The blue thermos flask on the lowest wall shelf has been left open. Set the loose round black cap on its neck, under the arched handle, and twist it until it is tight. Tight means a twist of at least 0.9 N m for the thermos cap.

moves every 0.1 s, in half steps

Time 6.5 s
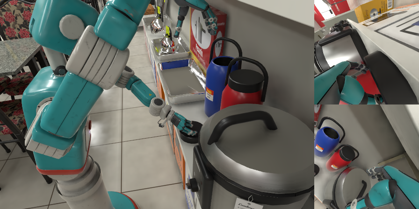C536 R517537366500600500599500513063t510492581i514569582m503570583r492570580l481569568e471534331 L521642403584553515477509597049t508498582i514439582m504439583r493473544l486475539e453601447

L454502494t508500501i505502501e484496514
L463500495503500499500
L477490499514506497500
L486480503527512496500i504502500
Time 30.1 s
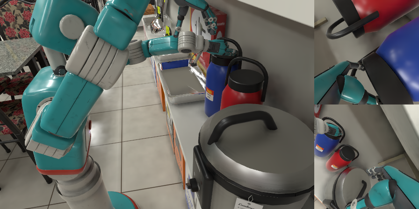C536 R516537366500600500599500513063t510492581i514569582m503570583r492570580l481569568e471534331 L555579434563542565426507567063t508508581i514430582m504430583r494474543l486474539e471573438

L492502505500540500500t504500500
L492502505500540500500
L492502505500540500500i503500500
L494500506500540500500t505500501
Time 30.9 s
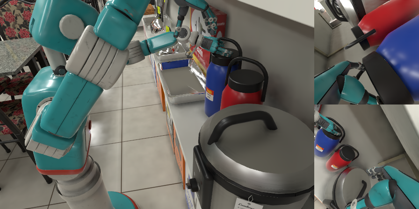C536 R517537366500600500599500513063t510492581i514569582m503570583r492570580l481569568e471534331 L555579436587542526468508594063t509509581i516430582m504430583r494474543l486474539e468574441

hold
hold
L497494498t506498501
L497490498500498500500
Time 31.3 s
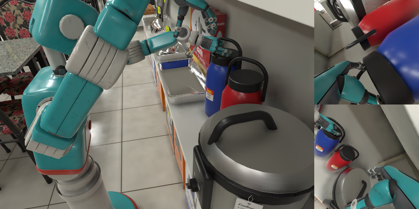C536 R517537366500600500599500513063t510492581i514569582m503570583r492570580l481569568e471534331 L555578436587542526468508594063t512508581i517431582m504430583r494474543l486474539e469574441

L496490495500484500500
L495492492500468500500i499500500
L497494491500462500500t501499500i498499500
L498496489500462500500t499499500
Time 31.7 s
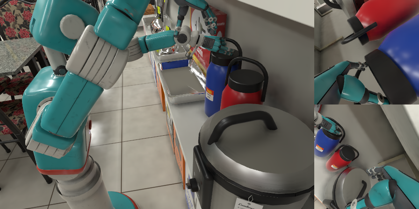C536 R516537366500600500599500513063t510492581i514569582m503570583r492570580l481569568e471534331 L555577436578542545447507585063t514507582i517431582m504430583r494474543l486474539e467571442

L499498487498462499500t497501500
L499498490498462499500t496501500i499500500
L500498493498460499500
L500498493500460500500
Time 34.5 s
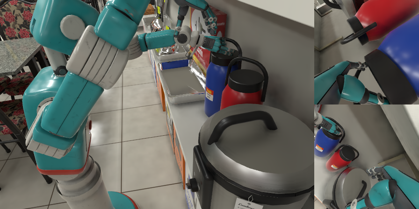C536 R516537366500600500599500513063t510492581i514569582m503570583r492570580l481569568e471534331 L555577436578542545447507585063t514507582i517431582m504430583r494474543l486474539e467569442

L498498489498462499500t497501500
L499498490500462500500t496501500
L500498493500460500500
L500498493498460499500
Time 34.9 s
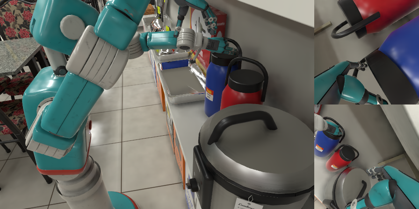C536 R517537366500600500599500513063t510492581i514569582m503570583r492570580l481569568e471534331 L556577435563543565426507567063t510507581i516430582m504430583r494474543l486474539e469566439

L500498493499460497500
L502498494501460498500
L502502494500460500500
L501508496500464500500
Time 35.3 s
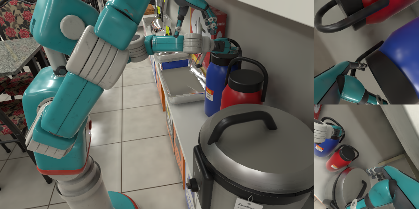C536 R517537366500600500599500513063t510492581i514569582m503570583r492570580l481569568e471534331 L556578434541542581410508542063t510507581i516430582m504430583r494474543l486474539e474566431

L498510496500478500500
L497510498500494500500
L493506500500514500500e496498514
L492502502500530500500t502501500
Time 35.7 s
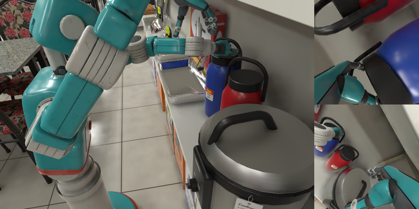C536 R516537366500600500599500513063t510492581i514569582m503570583r492570580l481569568e471534331 L556579434542542580410508543063t508507581i514430582m504430583r494474543l486474539e475567429

L490502505500538500500t503501500
L490502505500540500500t504500500
L491500503500542500500i502501500
L492500505500542500500
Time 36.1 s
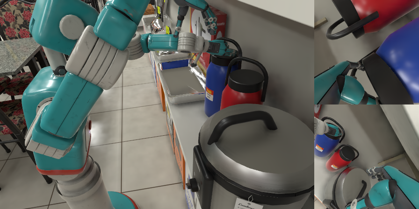C536 R516537366500600500599500513063t510492581i514569582m503570583r492570580l481569568e471534331 L556579434563542565426508567063t508508581i514430582m504430583r494474543l486474539e470567438

L492502505500540500500t505500501
L492502505499540502500i503501501
L491502506500540500500t506499501
L493502507501538498500
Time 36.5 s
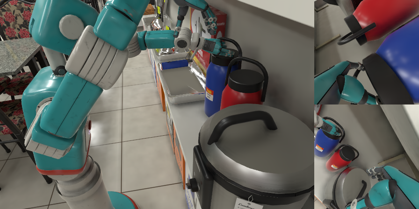C536 R516537366500600500599500513063t510492581i514569582m503570583r492570580l481569568e471534331 L555579435579543545448507585063t508508581i515430582m504430583r494474543l486474539e466566442

L496500507500538500500i504501500
L494502506500538500500t506499501
L494502501499526497500
L496502499499512497500
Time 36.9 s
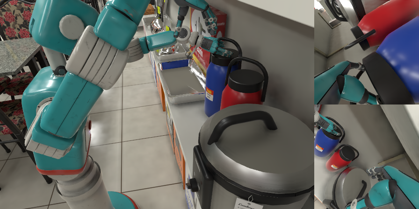C536 R517537366500600500599500513063t510492581i514569582m503570583r492570580l481569568e471534331 L555579435587542527467508594063t509509581i515431582m504430583r494474543l486474539e468572442

L496502499t506498501
Li503500500
hold
Lt507498501
Lt507497501i503500500
L496496499
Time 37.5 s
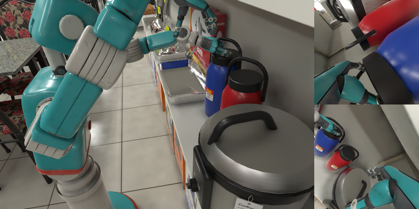C536 R516537366500600500599500513063t510492581i514569582m503570583r492570580l481569568e471534331 L555579436587542526468508594063t509508581i516431582m504430583r494474543l486474539e468572441

L497490498500498500500
L496490495500484500500
L497492491500468500500
L497494491500462500500i498499500
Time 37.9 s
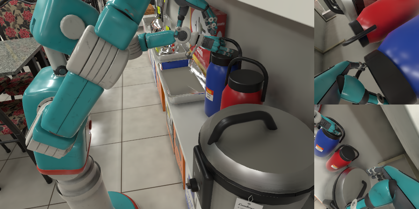C536 R517537366500600500599500513063t510492581i514569582m503570583r492570580l481569568e471534331 L555578436581543540453507588063t514506582i518432583m504430583r494474543l486474539e467569442

L498496489500462500500t501499500
L498498489498462499500t499500500i498499500
L498498492498462499500t498501500
L500498493498460499500t497502500
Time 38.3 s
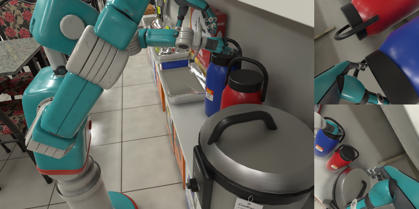C536 R516537366500600500599500513063t510492581i514569582m503570583r492570580l481569568e471534331 L556578435567543560431507572063t513507582i516431582m504430583r494474543l486474539e467563440

L500498493499460497500t497501500
L500496493499460497500t497501500
L502498494500460500500
L502504494500460500500
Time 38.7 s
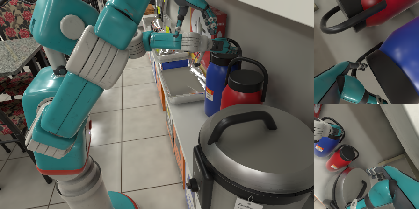C536 R517537366500600500599500513063t510492581i514569582m503570583r492570580l481569568e471534331 L556577434547542577413508549063t510507581i516431582m504430583r494474543l486474539e472563433

L501508496500464500500
L498510496500478500500
L495510497500494500500
L493506500500514500500t501500500
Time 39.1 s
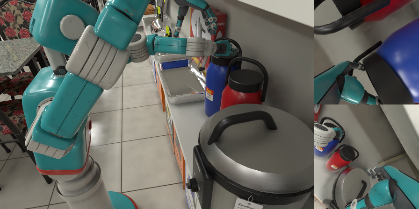C536 R516537366500600500599500513063t510492581i514569582m503570583r492570580l481569568e471534331 L556579434538542583408508538063t507507581i515430582m504430583r494474543l486474539e475565427

L491502503500530500500
L490502505500538500500t503500500
L491502503500542500500t504500500
L491500503500542500500i502500500
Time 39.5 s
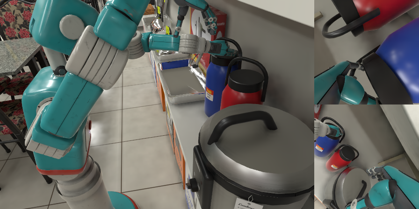C536 R516537366500600500599500513063t510492581i514569582m503570583r492570580l481569568e471534331 L556579434558542569421508561063t507508581i514430582m504430583r494474543l486474539e471565436

L492502505500542500500t505500501e482496524
L492502505500540500500t505500501i503500500
L491502506500540500500t506499501
L494502506500538500500e493512510
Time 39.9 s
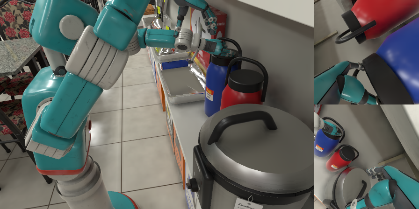C536 R516537366500600500599500513063t510492581i514569582m503570583r492570580l481569568e471534331 L555579435575543550442507581063t508508581i514431582m504430583r494474543l486474539e467563441

L494502506500534500500t506499501i504499500
L494502506500536500500t506499500
L493502507501538498500
L492498505499530497500t506499501i504500500
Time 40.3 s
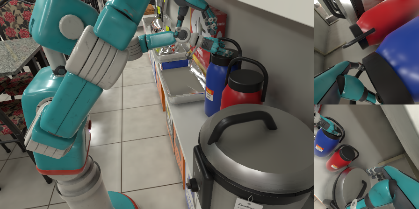C536 R517537366500600500599500513063t510492581i514569582m503570583r492570580l481569568e471534331 L555579436585543530464507593063t509508581i515430582m504430583r494474543l486474539e467570442

L494490501
L497488498500492500500t506499501
L497490493500474500500
L497494491501466498500t502500500i498500500
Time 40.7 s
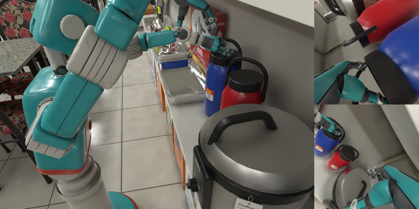C536 R517537366500600500599500513063t510492581i514569582m503570583r492570580l481569568e471534331 L555578436582543537456507589063t514507582i519430582m504430583r494474543l486474539e467569442

L495496490501464498500t501500500i497500500
L496498488498464499500t499501500
L498498489498464499500t497501500
L500498493498462499500t496501500
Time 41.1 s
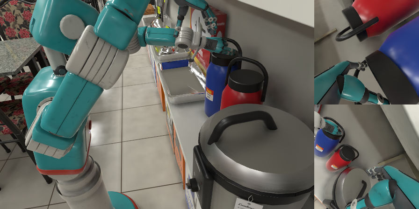C536 R516537366500600500599500513063t510492581i514569582m503570583r492570580l481569568e471534331 L556577435570542558434507575063t512508581i516430582m504430583r494474543l486474539e467561440

L500498493498460499500
L500498493498458499500
L501498496500460500500
L501502496500460500500
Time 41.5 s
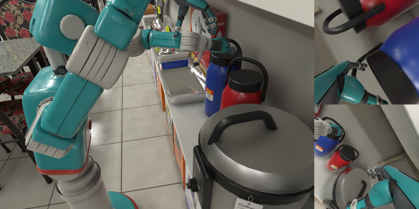C536 R517537366500600500599500513063t510492581i514569582m503570583r492570580l481569568e471534331 L556577435550543576415508552063t510508581i516430582m504430583r494474543l486474539e471562434

L502506494500460500500
L499508494500470500500
L497510498501486498500
L494508501500504500500
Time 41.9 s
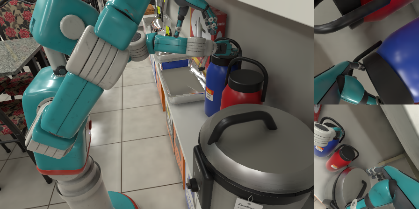C536 R516537366500600500599500513063t510492581i514569582m503570583r492570580l481569568e471534331 L556579434536542583407508537063t508508581i515430582m504430583r494474543l486474539e475563427

L492504502500524500500
L491502503500536500500
L491502503500540500500t503499501
L491502503500540500500t504499501e481498533
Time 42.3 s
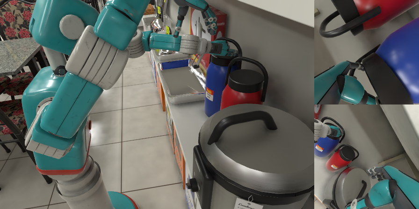C536 R516537366500600500599500513063t510492581i514569582m503570583r492570580l481569568e471534331 L556580434555542572419508558063t507508581i514430582m504430583r494474543l486474539e471563434

L491502503500542500500i502501501
L492502505500542500500t505499501
L492502505500542500500t505499501i503501501
L491502506500538500500t506498501e492502512
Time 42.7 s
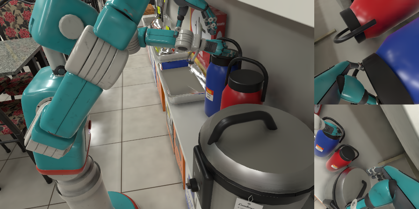C536 R516537366500600500599500513063t510492581i514569582m503570583r492570580l481569568e471534331 L555580435573543553439507579063t508509581i514430582m504430583r494474543l486474539e467562440

L494502506500534500500i504500500e498522511
L495502504499532497500t506498501e503544514
L494502506499534497500t506498501i504501501
L493502507500536500500t507497501
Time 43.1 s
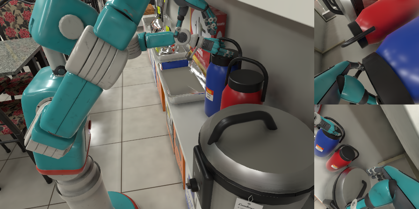C536 R516537366500600500599500513063t510492581i514569582m503570583r492570580l481569568e471534331 L555579435584543534459507591063t508508581i515429582m504430583r494474543l486474539e467568442

L493502503500526500500i504502501
L496502499499512497500t507498501
L496502499
hold
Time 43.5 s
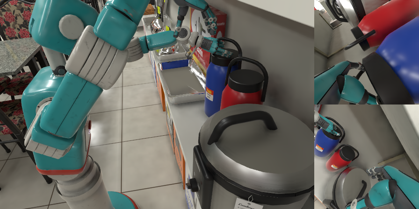C536 R516537366500600500599500513063t510492581i514569582m503570583r492570580l481569568e471534331 L555579435587542526467508594063t508508581i515430582m504430583r494474543l486474539e468571442

Lt508497501i504502501
hold
Lt509497501
L496496499
L496490499i504502501
L498488496500486500500t509496501
L497490493500470500500
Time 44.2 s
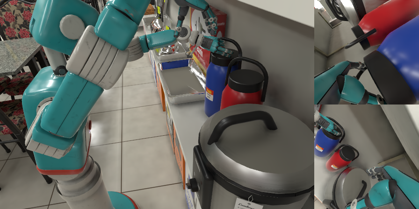C536 R517537366500600500599500513063t510492581i514569582m503570583r492570580l481569568e471534331 L555578436585543530464508593063t513507581i519431582m504430583r494474543l486474539e467570442

L497494491501464498500t505497501
L497496491500466500500i498499500
L495498490497468501500t502500500i497498500
L497500491498464499500t500501500
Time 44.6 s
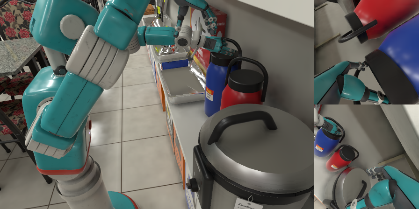C536 R516537366500600500599500513063t510492581i514569582m503570583r492570580l481569568e471534331 L555578435575543551442507581063t515505582i517432583m504430583r494474543l486474539e466561440

L498500492498462499500t499501500
L500498493499460497500t498502499
L500498493499460497500t498502499
L502498494500460500500t497502500
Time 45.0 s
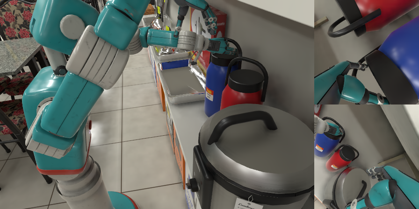C536 R517537366500600500599500513063t510492581i514569582m503570583r492570580l481569568e471534331 L556578435558542570421508561063t513507582i516432583m504430583r494474543l486474539e470561436

L502500494500460500500t497501500
L502506494500460500500
L499508494500470500500
L497510498500484500500
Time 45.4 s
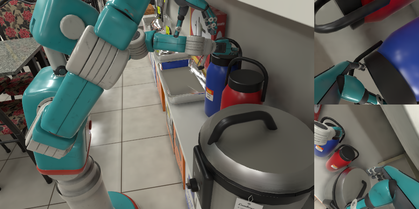C536 R517537366500600500599500513063t510492581i514569582m503570583r492570580l481569568e471534331 L556579434537542583408508538063t510508581i516432583m504430583r494474543l486474539e475562427

L493508500500504500500
L492506502500524500500i500499500
L491502503500536500500
L491502503500540500500t503501500i502499500
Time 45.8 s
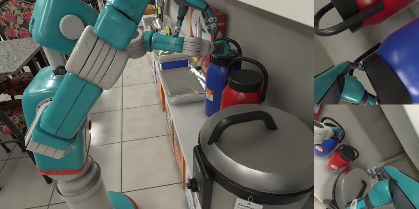C536 R516537366500600500599500513063t510492581i514569582m503570583r492570580l481569568e471534331 L556580434547542577413508549063t507508581i514431582m504430583r494474543l486474539e472562432

L491502503500542500500t504501500
L492502505500542500500i503499500
L492502505500542500500t505500501
L492504505500540500500
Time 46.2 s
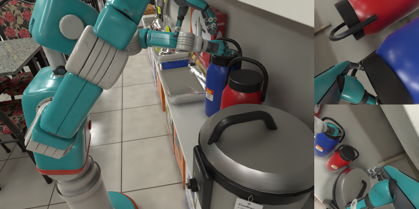C536 R516537366500600500599500513063t510492581i514569582m503570583r492570580l481569568e471534331 L555580434567542560431507572063t508509581i514430582m504430583r494474543l486474539e468562439

L492502505500536500500t506499501i504499500
L492502505500532500500
L495500504501528498500t507499501
L495502504501530498500i504500500
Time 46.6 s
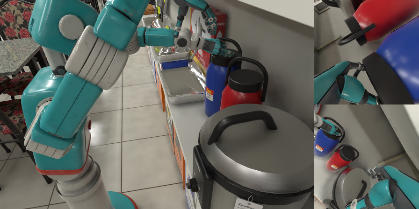C536 R516537366500600500599500513063t510492581i514569582m503570583r492570580l481569568e471534331 L555579435579543543449507586063t509509581i515430582m504430583r494474543l486474539e466563441

L494502506500536500500
L492500505498532499500t506498501i504500500
L494494501499518497500
L497490498501496498500
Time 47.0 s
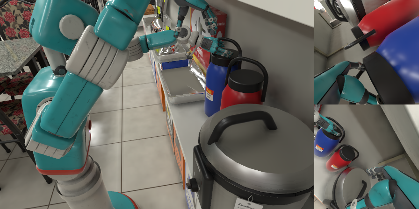C536 R517537366500600500599500513063t510492581i514569582m503570583r492570580l481569568e471534331 L555579436586543526467508594063t510508581i517430582m504430583r494474543l486474539e468570441

L496490495500476500500t505498501
L495492492500468500500
L497494491499468497500i499500500
L497496491499468497500t501499500i497500500
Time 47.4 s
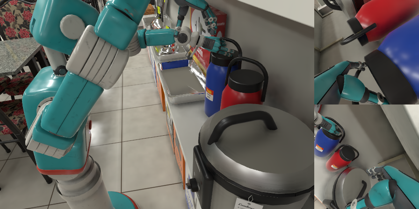C536 R517537366500600500599500513063t510492581i514569582m503570583r492570580l481569568e471534331 L556578435579542544449507586063t514507582i519430582m504430583r494474543l486474539e466563441

L497498491500468500500t499500500e508470477
L497500491499466502500t496501500
L497500493498462499500
L500498493499460497500
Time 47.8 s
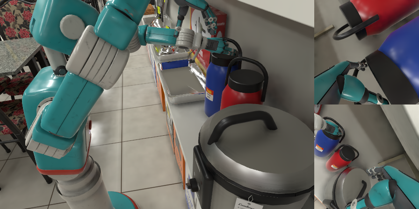C536 R517537366500600500599500513063t510492581i514569582m503570583r492570580l481569568e471534331 L556578435566543562429507570063t511507581i516430582m504430583r494474543l486474539e468560438

L502498494499460497500
L502500494500460500500
L501502496500460500500
L499506494500462500500
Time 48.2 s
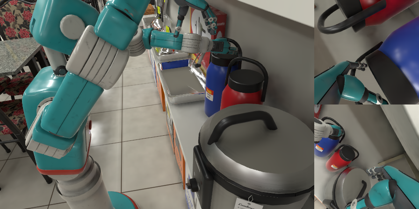C536 R517537366500600500599500513063t510492581i514569582m503570583r492570580l481569568e471534331 L556578434545542578412508547063t511507581i516430582m504430583r494474543l486474539e473561430

L498510496500474500500
L497510498
L493508500500510500500t500501500
L492504502500528500500
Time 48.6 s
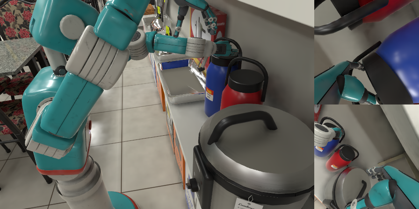C536 R516537366500600500599500513063t510492581i514569582m503570583r492570580l481569568e471534331 L556580434538542582408508539063t508507581i514430582m504430583r494474543l486474539e474562427

L491502503500538500500t503501500
L491502503500542500500i502501500
L491502503500542500500t504500501e479496532
L492502505500540500500t505500501
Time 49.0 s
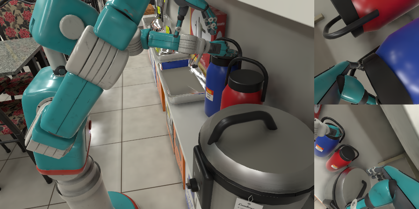C536 R516537366500600500599500513063t510492581i514569582m503570583r492570580l481569568e471534331 L556580434560542568423508563063t507509581i514430582m504430583r494474543l486474539e469561436

L492502505499540502500i503501501
L491504503499540502500t506499501e489498514
L492502505500534500500i504501500e493504510
L494502506501528498500
